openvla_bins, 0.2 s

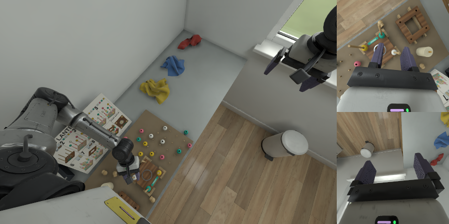R 345 -104 412, 0 38 93, -83 -52 21, 94. L -174 315 691, 12 89 44, -98 17 -7, 43. Base. Camera 1789, 0 -38 -92

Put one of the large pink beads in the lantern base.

128 128 128 128 128 128 255 159 115 142 129 118 106 116 128 128 128
